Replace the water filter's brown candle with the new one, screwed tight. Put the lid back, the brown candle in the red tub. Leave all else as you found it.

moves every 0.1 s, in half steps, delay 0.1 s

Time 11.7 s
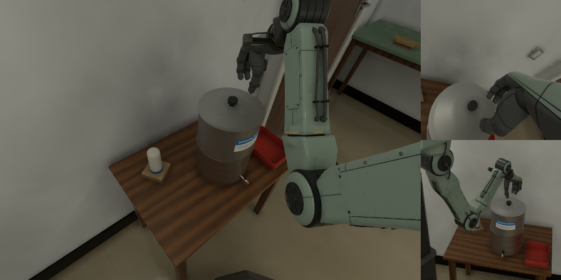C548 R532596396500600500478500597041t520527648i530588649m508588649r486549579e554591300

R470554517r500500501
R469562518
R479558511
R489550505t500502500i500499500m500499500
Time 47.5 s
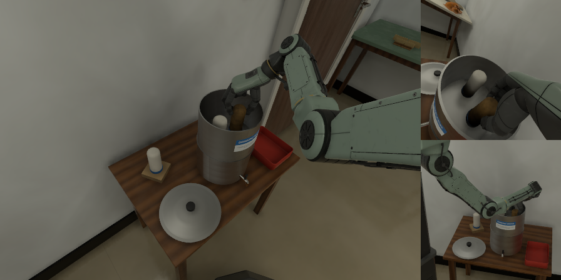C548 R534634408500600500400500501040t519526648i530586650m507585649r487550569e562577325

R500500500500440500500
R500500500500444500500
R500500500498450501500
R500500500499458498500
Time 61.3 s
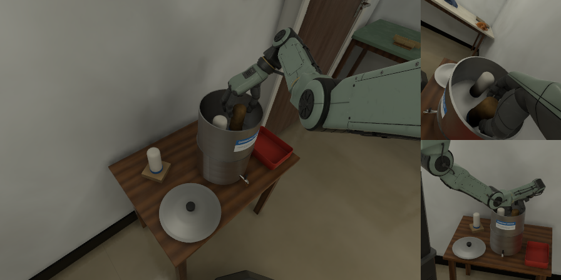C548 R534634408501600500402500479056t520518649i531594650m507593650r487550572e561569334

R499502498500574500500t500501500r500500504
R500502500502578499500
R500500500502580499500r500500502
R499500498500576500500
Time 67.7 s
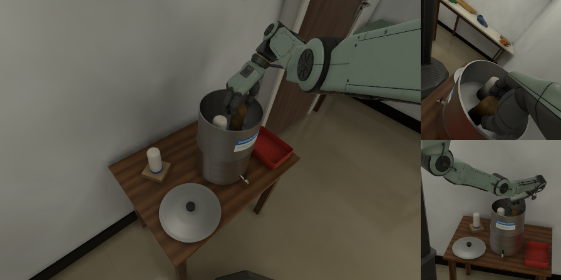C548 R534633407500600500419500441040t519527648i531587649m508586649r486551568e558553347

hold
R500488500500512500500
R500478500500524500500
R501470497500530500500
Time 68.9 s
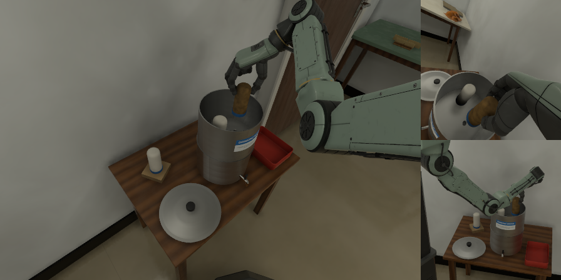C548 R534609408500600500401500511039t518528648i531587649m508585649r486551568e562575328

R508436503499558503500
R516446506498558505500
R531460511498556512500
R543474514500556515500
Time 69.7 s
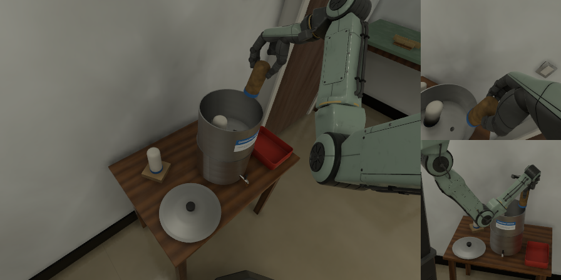C548 R548594413482598504446487583039t518528648i531587649m508585649r486551568e567584315

R561516519501554522500
R560528518501552522500
R552554515499548522500
R543582514498544520500
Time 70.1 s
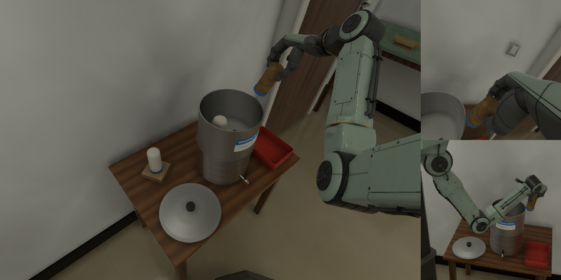C548 R561598417469594514485481597039t518528648i531587649m508585649r486551568e570588307

R533602510496538517500
R522612506496530515500
R514616503495524513500t505537487i497480495
R514616503495522513500
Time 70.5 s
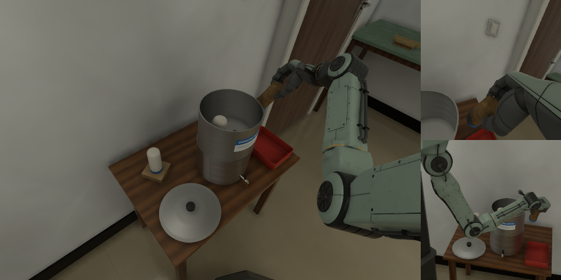C548 R567620420461590519514485598039t518528648i531587649m508585649r486551568e569592298

R514616503495522513500
R514618503495522513500
R514618503495522513500
R514616503495524513500
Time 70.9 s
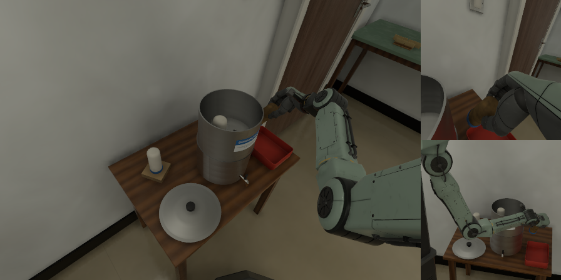C548 R570646421454586523531492595039t518528648i531587650m508585649r486551568e569593295

R513606501495522513500
R512590502496518511500
R507566501496514506500
R503542501497508503500
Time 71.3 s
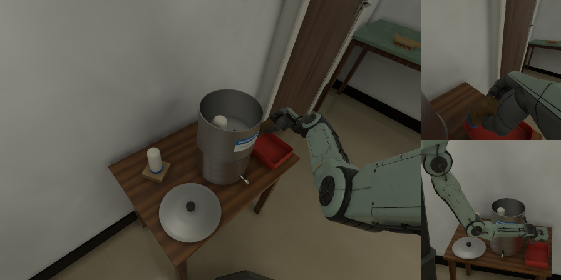C548 R573668422450582527546499589039t518528648i531587650m508585649r486551568e571590301

R500522500
R502508499500502500500
hold
hold
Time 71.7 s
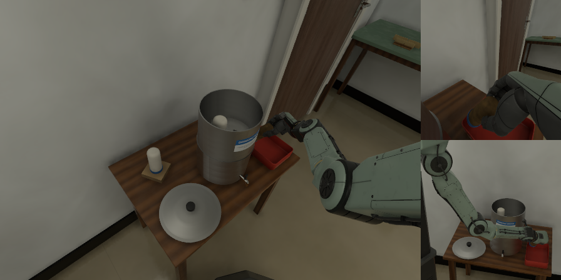C548 R573671422449582527548500588039t518528648i531587650m508585649r486551568e571590303

hold
R498504501t506537488m500483495e500506500
R500518500e500520500
R500532500e500534500
R500538500e499542498
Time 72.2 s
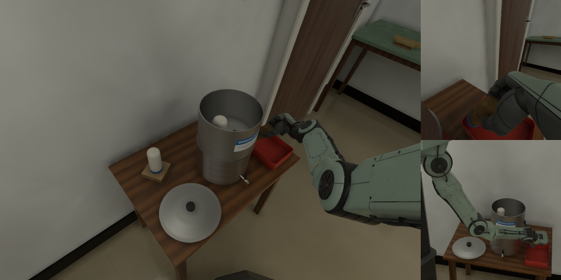C548 R573673422450582527548500588039t519528648i531587650m508585649r486551568e571591303

R500532500e499538498
R500520500e499524498
hold
hold
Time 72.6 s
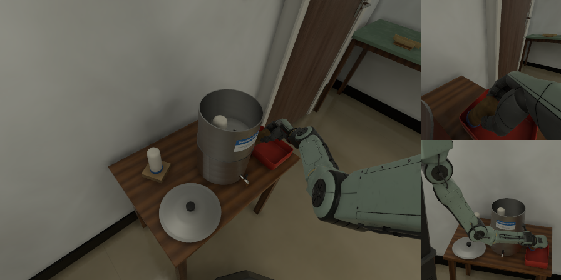C548 R573681422450582527548500588039t519528648i531587650m508585649r486551568e571599303

hold
hold
R500504496t504534489i497481495m500485495
R500510491t503527493i497485497m500489497
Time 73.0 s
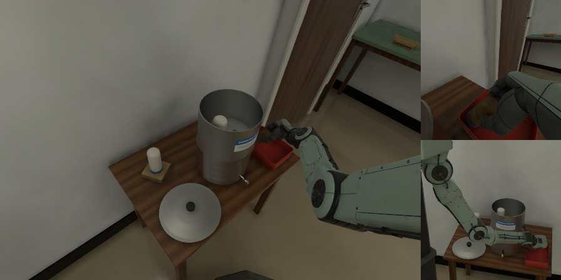C548 R573681422450582527548500588039t519528648i531587650m508585649r486551568e571599303

R513516486t503519496i497489498m501492498r500501499
R527520482t502515497i498491499m501494499
R531528480t501513498i498492499m501496499
R531534480t500511498i499493499m501497499
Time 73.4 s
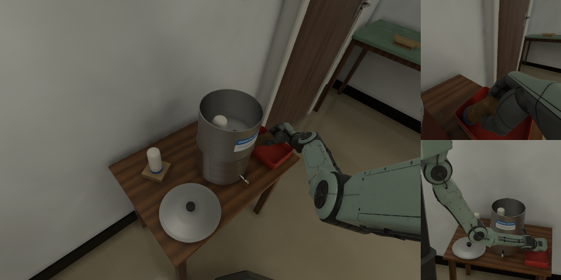C548 R577684419449582528548500588041t521527648i531588650m508586650r486552567e572599302

R527540482t499509498i499494499
R521542484t500508498r500499501
R517534488t500507499m500497499
R512524493i499495499
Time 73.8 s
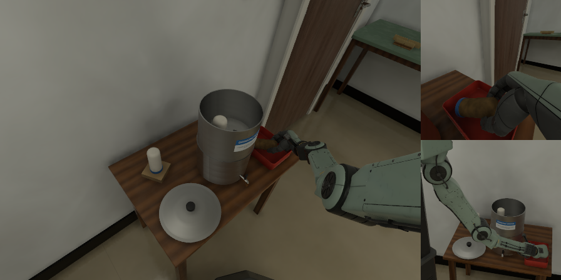C548 R583691416449581528548500588042t520526648i530588650m509586650r486552567e576597306

Rt500507499
R500504500i499496500m500498499
Ri500496500
hold
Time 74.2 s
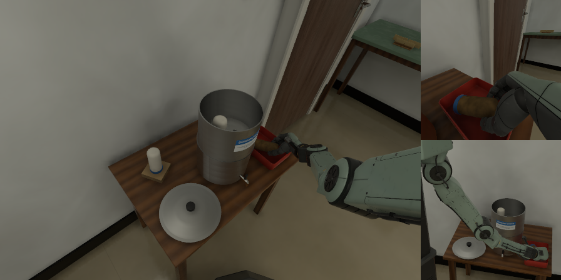C548 R584693415449582528548500588043t519525648i530588650m509587650r486551568e578595308

Rt500505500i500497500
Rt500502500i500499500m500499500
R500500500t500499500i499500500m500501500
R500500500498502501500i499501500
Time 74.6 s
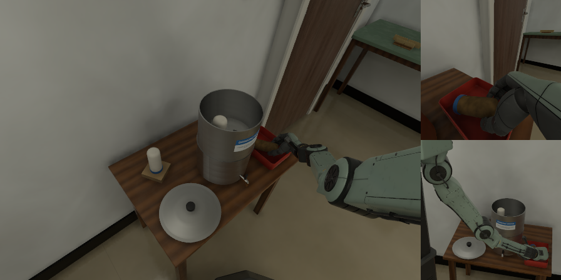C548 R584693415449582528548500588044t519525649i530589650m509587651r486551568e578595308

R500498500t500499500m500501500
R502488499i500502500m500501500
R506476498t501497500i500503500m500503500
R508460494t501494500i501506500m500508499r500499503
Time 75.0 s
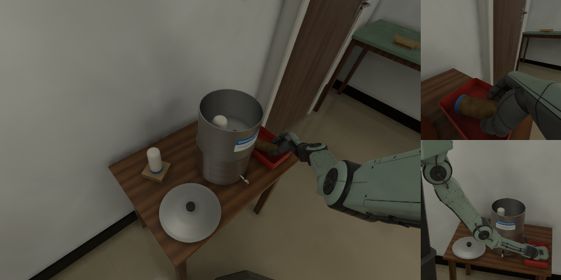C548 R584692415449582527549501587047t519523649i530590650m509589651r486551568e577596307

R510446493t501495500i501504500m499506499r500499506
R508434494t500499500i501500500m499501500r501499506
R500424500499498498500t500498500i500502500m499501500r501499507
R493416503501494497500t500497500i500502500m500502500r501499506
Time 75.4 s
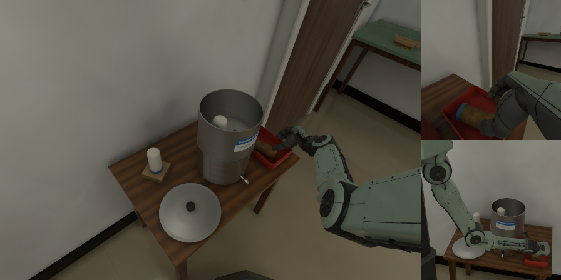C548 R586679414450582527549501587056t520519649i531594650m508594650r486550573e574601297

R480404513501492497500r500498505
R464392522500488496500r500499503
R452384530501484493500
R448382531501484493500
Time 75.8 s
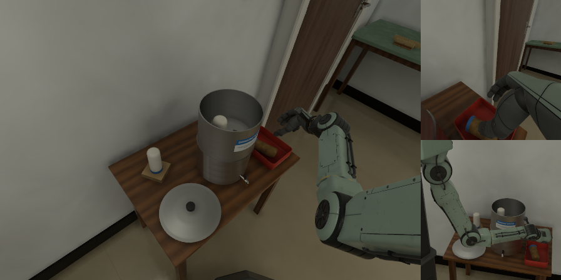C548 R580657417451584524543499590061t519516649i530596650m508597650r487548579e571603293

R448382531501484493500
R449384529501484493500
R442386523501482493500
R431388512500480491500
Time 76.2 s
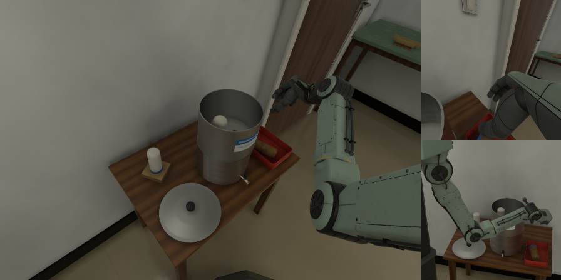C548 R569632423454587520532495595062t519516649i530596650m508597650r487548579e569601298

R421400493502478490500
R408416474502476488500
R400438454500476489500
R397460438500478489500
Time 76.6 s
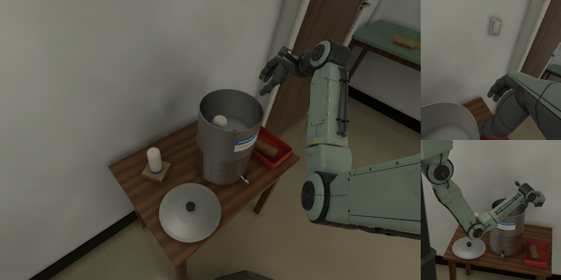C548 R551611419460590514516492598062t519516649i530596650m508597650r487548579e566599303

R396480425500478491500
R397492418500478491500
R398500416500478489500
R398502416500478489500
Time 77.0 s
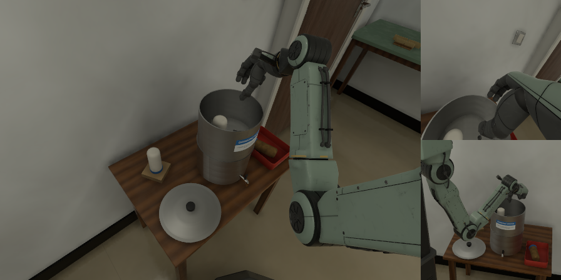C548 R529607402466593509500490600062t519516649i530596650m508597650r487548579e559602295

R396504416500478491500
R397508418500476491500
R394518426499474487500
R390532437499474487500
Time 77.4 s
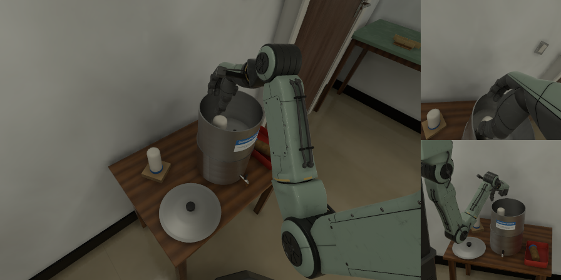C548 R507608384473596505483490598062t519516649i530596650m508597650r487548579e554605285

R389548454501472487500
R391566475500470485500
R398580496500470485500
R406592514501470487500
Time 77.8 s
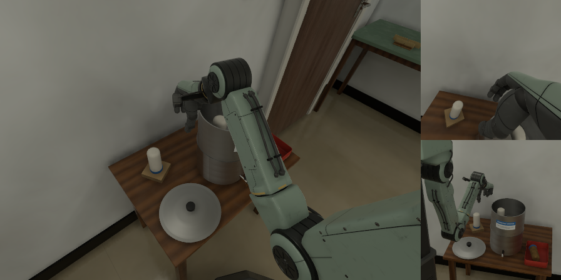C548 R484620375484599501462493592062t519516649i530596650m508597650r487548579e548605282

R416596528501472487500
R425594533502474488500
R435586530502478490500
R444574526503480492500
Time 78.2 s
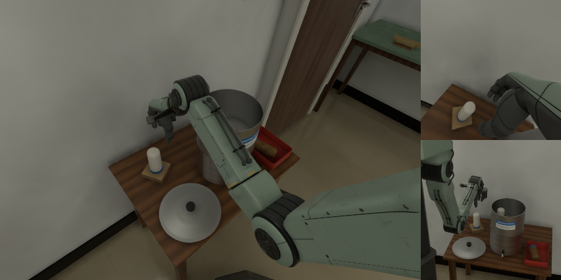C548 R467640381495600499444498583062t519516649i530596650m508597650r487548579e540602290

R459554520504484494500
R473536514503490497500
R486520508
hold
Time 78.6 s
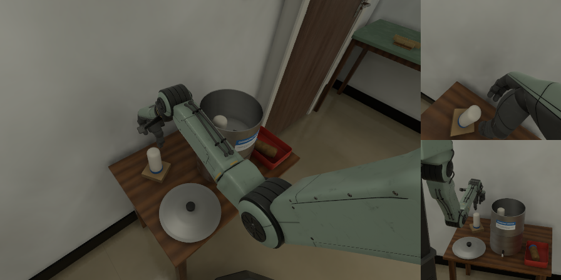C548 R458651385500600500435500576062t519516649i530596650m508597650r487548579e534599296

R500502500500500500500
hold
hold
R498510501
R496522502
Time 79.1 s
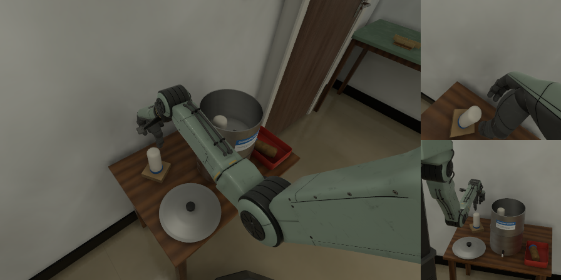C548 R458651384500600500435500576062t519516649i530596650m508597650r487548579e533598296

R494542502
R490560502
R490568502
R493564503
